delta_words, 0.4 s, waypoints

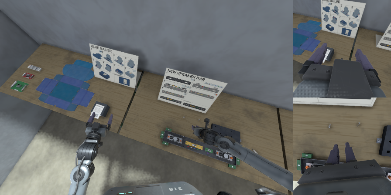R 378 850 91, 2 93 38, 100 0 -6, 23. L -266 634 135, 0 46 89, 99 15 -8, 94. Base. Head -4 68. Camera 946, 0 93 38, 100 0 0

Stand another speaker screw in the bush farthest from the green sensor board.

R right 63 down 5 away 59 tipnear 17 cw 20 tipleft 4 L right 0 B500500500
